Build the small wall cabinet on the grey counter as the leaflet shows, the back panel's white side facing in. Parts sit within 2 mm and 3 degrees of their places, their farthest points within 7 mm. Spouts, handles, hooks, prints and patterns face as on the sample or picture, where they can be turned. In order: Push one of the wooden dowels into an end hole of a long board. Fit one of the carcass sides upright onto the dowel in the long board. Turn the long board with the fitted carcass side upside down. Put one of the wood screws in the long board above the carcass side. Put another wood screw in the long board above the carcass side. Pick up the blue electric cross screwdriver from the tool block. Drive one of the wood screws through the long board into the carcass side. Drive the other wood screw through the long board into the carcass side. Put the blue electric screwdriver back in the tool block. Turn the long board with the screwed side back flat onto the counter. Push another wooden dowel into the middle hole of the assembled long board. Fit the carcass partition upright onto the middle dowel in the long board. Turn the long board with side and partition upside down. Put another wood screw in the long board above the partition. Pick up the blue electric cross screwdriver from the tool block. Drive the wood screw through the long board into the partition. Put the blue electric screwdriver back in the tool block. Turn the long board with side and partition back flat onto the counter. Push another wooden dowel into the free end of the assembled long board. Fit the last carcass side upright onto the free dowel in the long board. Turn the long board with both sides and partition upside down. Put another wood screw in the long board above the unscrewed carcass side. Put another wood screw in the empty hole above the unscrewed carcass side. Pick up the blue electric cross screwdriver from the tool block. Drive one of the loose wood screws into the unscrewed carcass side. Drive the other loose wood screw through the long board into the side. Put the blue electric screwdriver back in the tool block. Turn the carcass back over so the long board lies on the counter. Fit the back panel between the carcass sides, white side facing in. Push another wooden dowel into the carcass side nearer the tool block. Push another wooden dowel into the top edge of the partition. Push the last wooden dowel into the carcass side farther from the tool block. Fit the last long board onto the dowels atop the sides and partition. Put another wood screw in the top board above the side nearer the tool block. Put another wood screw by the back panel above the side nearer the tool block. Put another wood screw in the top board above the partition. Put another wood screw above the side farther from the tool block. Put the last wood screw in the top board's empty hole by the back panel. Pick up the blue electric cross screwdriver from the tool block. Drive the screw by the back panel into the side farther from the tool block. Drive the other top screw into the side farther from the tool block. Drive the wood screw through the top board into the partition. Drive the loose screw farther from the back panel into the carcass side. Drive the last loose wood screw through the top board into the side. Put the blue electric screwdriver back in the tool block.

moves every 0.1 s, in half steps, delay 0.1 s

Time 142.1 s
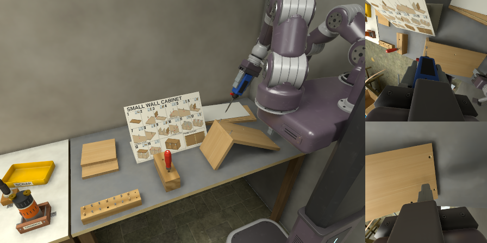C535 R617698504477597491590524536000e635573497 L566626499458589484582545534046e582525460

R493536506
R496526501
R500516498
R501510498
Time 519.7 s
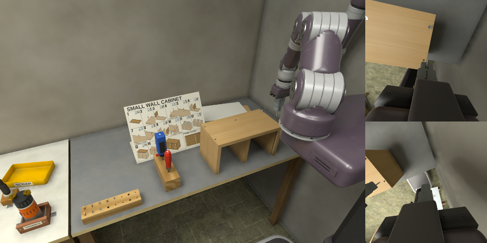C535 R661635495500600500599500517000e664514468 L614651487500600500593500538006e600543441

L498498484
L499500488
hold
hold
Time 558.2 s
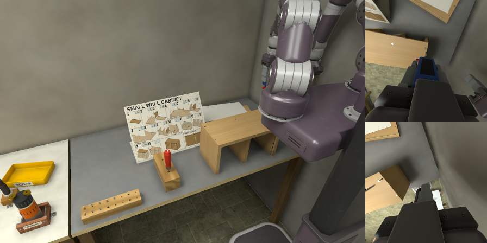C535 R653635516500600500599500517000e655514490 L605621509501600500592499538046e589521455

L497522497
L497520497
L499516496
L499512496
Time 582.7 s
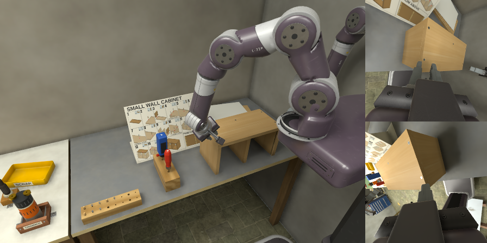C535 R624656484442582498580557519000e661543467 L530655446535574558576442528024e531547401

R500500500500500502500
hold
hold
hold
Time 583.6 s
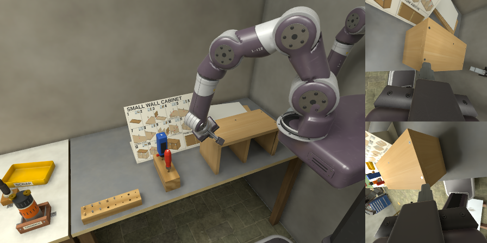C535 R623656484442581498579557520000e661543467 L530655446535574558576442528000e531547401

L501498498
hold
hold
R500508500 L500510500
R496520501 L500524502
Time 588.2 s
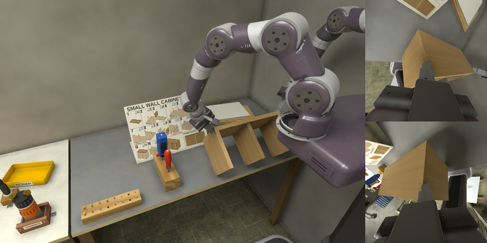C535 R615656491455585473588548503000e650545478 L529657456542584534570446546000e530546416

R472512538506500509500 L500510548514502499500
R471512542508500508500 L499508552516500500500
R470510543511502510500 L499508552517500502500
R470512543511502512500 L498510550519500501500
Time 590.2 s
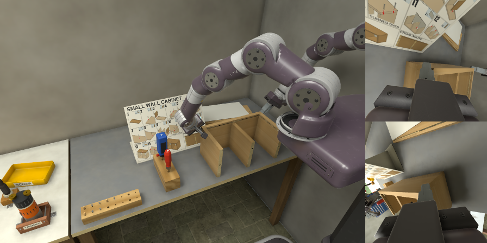C535 R605673517444582496581556517000e649568482 L519674481533572561578442526000e529574420

R528500470500500502500 L506500459
R533498444502500501500 L519496437
R536498423502500501500 L530498422
R536500415502500501500 L534500415
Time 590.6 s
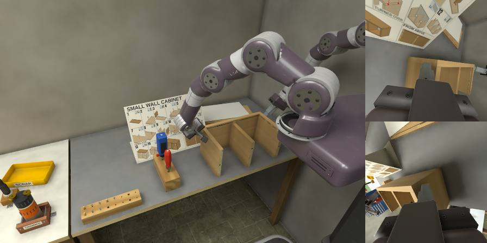C535 R610674511443582496580557517000e652566480 L520674473534572561577442526000e527572416

R536500413 L538500414502500500500
R536500415 L539502418
R526500430502498500500 L535502435
R512500450 L530500455
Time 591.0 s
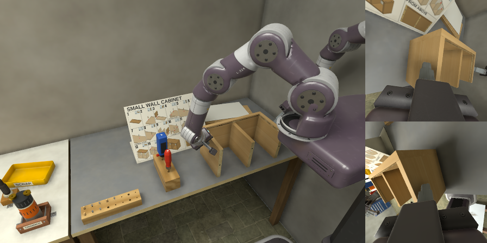C535 R618674493442582498580557518000e656562473 L527675455534571562577441525000e528569406

R497500470e494498493 L526500479
R486500485e487500499 L522500498
R485500491 L520498505
R485500491499500502500 L520498507500502500500
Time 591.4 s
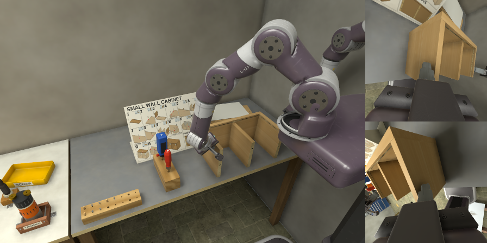C535 R618674485443582499580556519000e655560470 L531675449533571562577442525000e529567404

hold
L519500503
hold
hold
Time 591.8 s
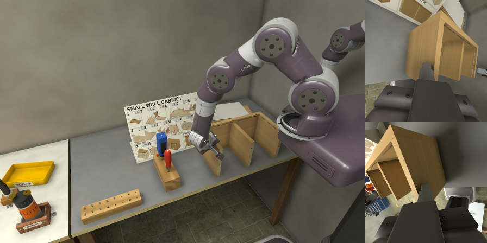C535 R617674485443582499581556519000e655560470 L532675450532572561579444526000e530566404

R490496494 L519494503
R491488496 L519488503
R489476497 L518476506
R489466499 L518464506
R488458501497500503500 L517456510
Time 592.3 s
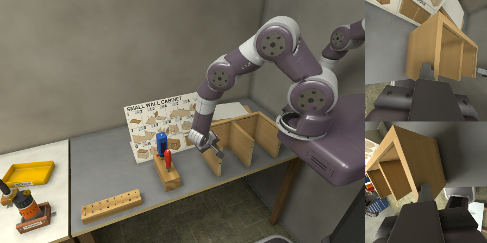C535 R617672486444583499581556519000e655558469 L531673451532573561579444526000e531564404

R485452506494500501500 L514450515498500492500
R483456513485500500500 L511454520491500488500
R483464513479502497500 L509462520484502485500
R484476508474502496500 L513474517480502485500
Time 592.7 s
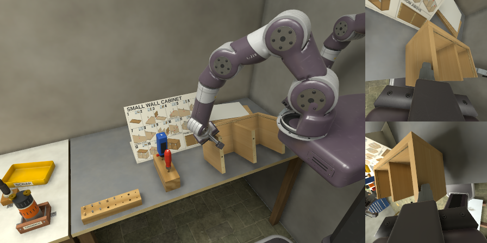C535 R616662488445584495582555517000e654549471 L531663453533575558578444529000e532555406

R486484501474500494500 L513482511478500485500
R490492494481500497500 L516488504484500487500
R492494492488502501500 L519492501493500489500
L518492499
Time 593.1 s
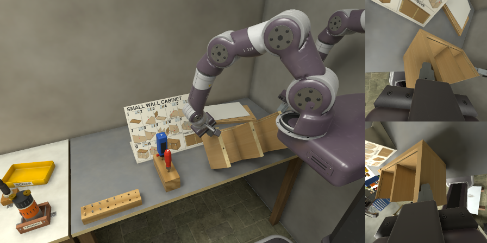C535 R615660490451585482585551508000e651547476 L530660455537581546574445537000e531550411

hold
hold
hold
hold
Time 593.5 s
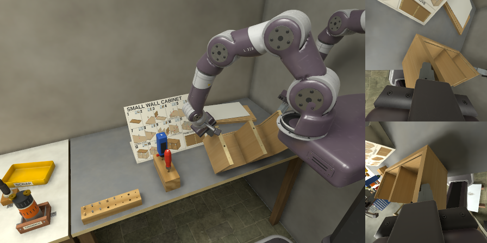C535 R615660490451585481586551507000e651547476 L530660455538581545574444538000e531550412

hold
hold
L518494499
hold
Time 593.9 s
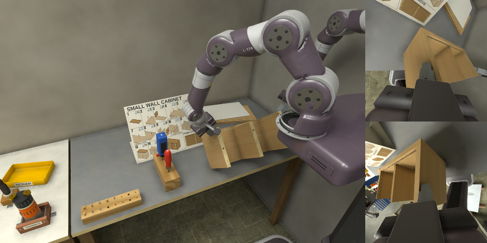C535 R615660490451585481586551507000e651547476 L530660455538581545574444538000e531550412

hold
hold
hold
hold
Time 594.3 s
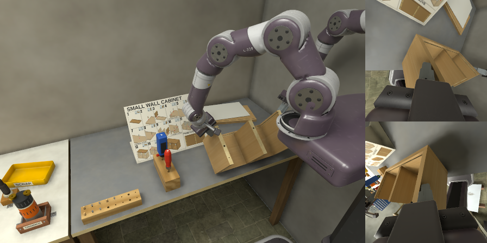C535 R615660490451585481586551507000e651547476 L530660455538581545574444538000e531550412

hold
hold
hold
hold
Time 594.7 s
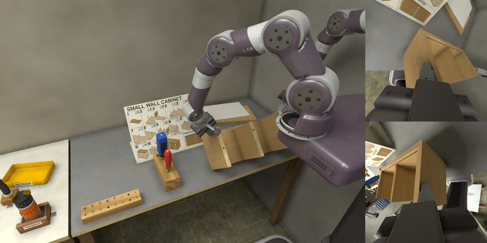C535 R615660490451585481586551507000e651547476 L530660455538581545574444538000e531550412

hold
hold
hold
hold
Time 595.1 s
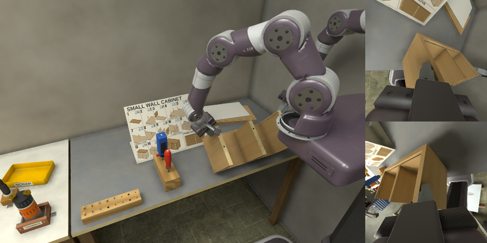C535 R615660490451585481586551507000e651547476 L530660455538581545574444538000e531550412

hold
hold
hold
hold
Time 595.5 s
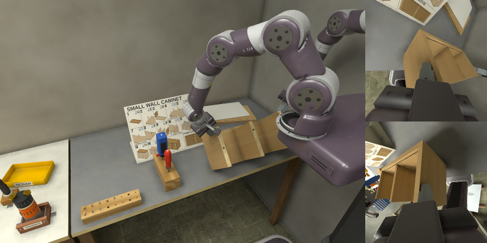C535 R615660490451585481586551507000e651547476 L530660455538581545574444538000e531550412

hold
hold
hold
R491496496 L516498504
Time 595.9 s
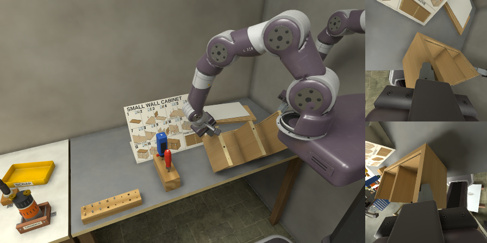C535 R615660490451585481586551507000e651547476 L530660455538581545574444538000e531550412

R487500499 L515502509
R485506508 L514508515
R483514515 L512514522505500495500
R481520523499500504500 L508518531505500497500
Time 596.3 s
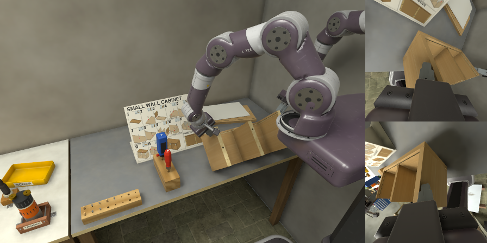C535 R614660492451585481585551507000e651548477 L529661457538581545574444538000e530551413

R477526533501500504500 L504526540505502497500
R474532537503502503500 L502532547505502497500
R472536536504502501500 L503536545506502499500
R473536534504500501500 L504538542506502500500
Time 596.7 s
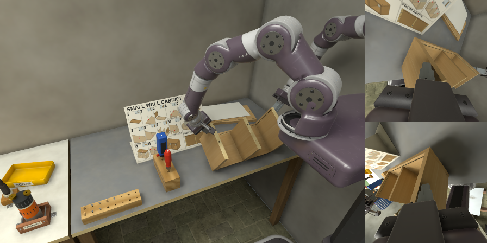C535 R611663501448584482584553508000e650554480 L525663466537578549574443535000e529557416

R476536529505500503500 L507536537508502500500
R481536523505500503500 L508536531508502500500
R481526523505500505500 L504526532509502502500
R482516525505500505500 L502514531508502500500
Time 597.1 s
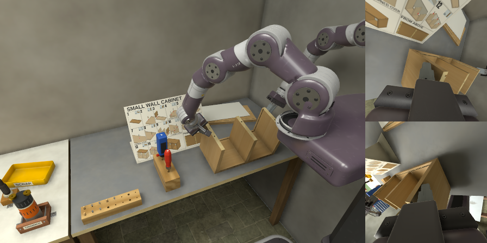C535 R607671510448584485584553510000e648564482 L522671474536576554575442532000e529567419

R483514521503500505500 L502514526508500498500
R483514521503502505500 L502514524506500499500
R484514518 L503512522506502499500
R489510513501502504500 L505508519
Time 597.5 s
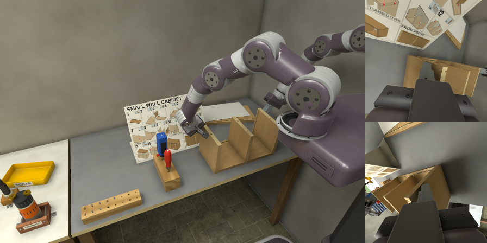C535 R605675515447584488583554512000e648571483 L520676480534575557577443529000e529574421

R492506508 L505504513505500497500
R498502507 L503500505
R503500505 L500500500
R510496508 L493494498
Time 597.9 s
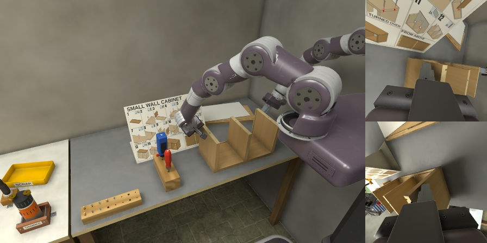C535 R604676518447584488583555513000e648574484 L518677482534573559577443527000e529578421

R515488511 L488488495
R517484508 L488482493
R515482502 L492482492
L497488495
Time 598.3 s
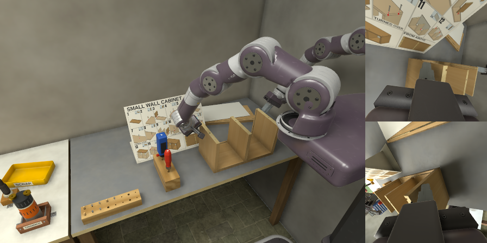C535 R607675520446583489583555512000e650573485 L516675481535573559576442527000e527577420

L500494498
hold
hold
R504490501 L501490496
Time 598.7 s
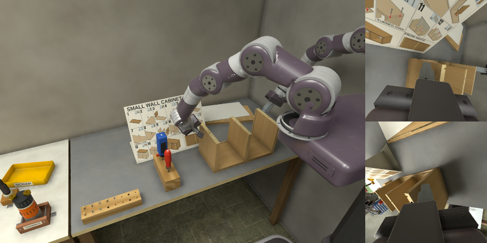C535 R608673520446583489583555512000e650572485 L515674481535573559576441527000e527576420

R508480500 L500480492
R515472500 L502466491499502502500
R517468504 L504458493499502504500
R513478503 L505470495499502502500
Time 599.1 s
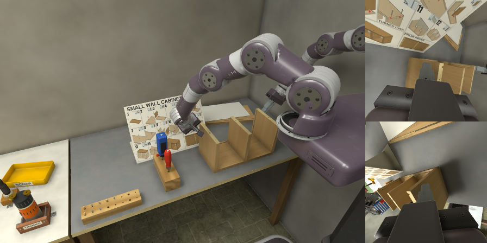C535 R609670520446583489583555512000e651568485 L515670480535573558577442527000e527572420

hold
R502498500 L502498500
hold
hold
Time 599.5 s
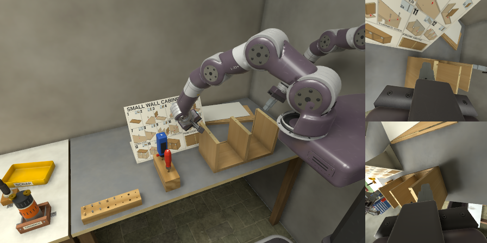C535 R611668521446583489583555512000e652566485 L515667480534574558578443527000e527568420

hold
L503496497
hold
R501498498
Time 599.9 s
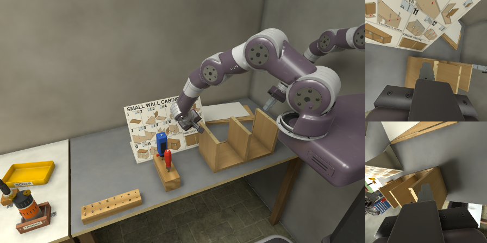C535 R611667521446583489583555512000e652566485 L515667479534574558578443527000e527568419

hold
hold
R523502509503498495540 L520468505497508511540
R546510519505496488540 L542442512493514522540
R562534517508494475540 L566434525487522532540
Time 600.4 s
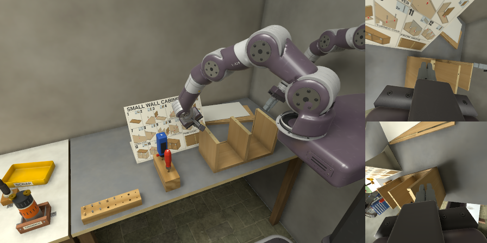C535 R613668522449585489584553513022e653566485 L517663480532577555582448525019e529565420

R566560508511492462540 L584444537485526537540
R561572497515490453540 L594460546485528537540
R550568487516488450514 L601478549483526531517
R532548486513490460500 L601496551487520522500
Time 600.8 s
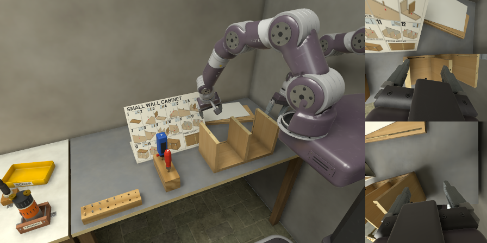C535 R627681523475597494594526522090e652570486 L536653489519589541596474513090e545547428

R518530489510494473500 L604506552493514514500
R511514493505498486500 L596516546498508507500
L584518541
L563516529
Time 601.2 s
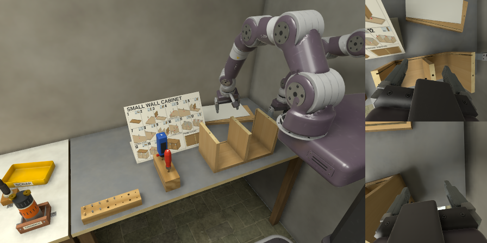C535 R631687522492600498596508526090e647573485 L560656500513593535599484505090e563546440

L537510517
L517504508
hold
L499500496500500500500
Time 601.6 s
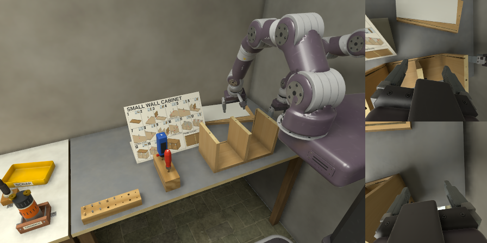C535 R631687522492600498596508526090e647573485 L565658503514593535599484505090e566547442

hold
L501498498
hold
hold
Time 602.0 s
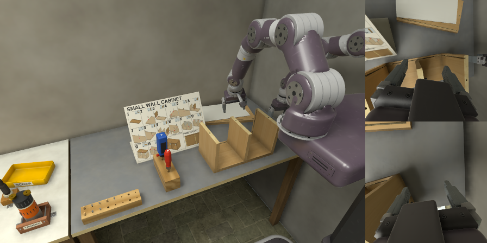C535 R631687522492600498596508526090e647573485 L565658503514593535599484505090e566547443

B504500500
B511500500
B520501500
B529502500
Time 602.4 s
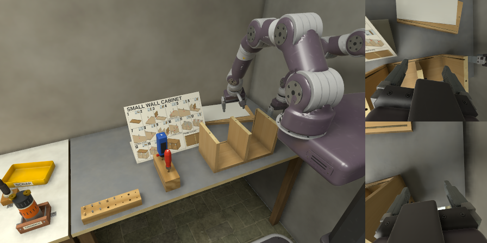C535 R629687525492600499596508526090e645574489 L564657506513593535599484505090e564548447

B536502500
B542501500
B548502500
B552502500
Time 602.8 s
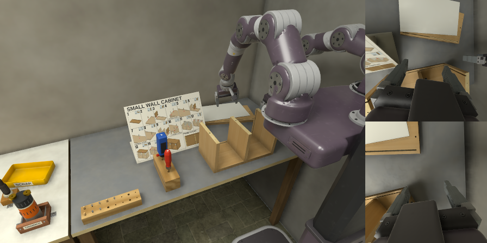C535 R623687540492600498596508526090e640574500 L557658521514593535599484505090e559548458

B555502500
B558502500
B559503500
B558502500
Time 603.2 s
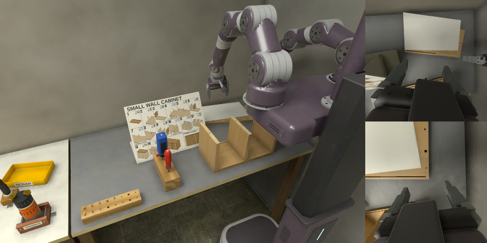C535 R613687562492600498596508526090e630574522 L547658543514593535599484505090e549547480

B557502500
B555502499
L501498496 B550502499
B545502500
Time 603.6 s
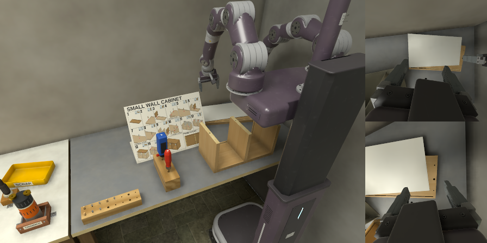C535 R602688587492600498596508526090e618573550 L536658569514593535599484505090e537547508

B539502500
B532501500
B525501500
B517501500
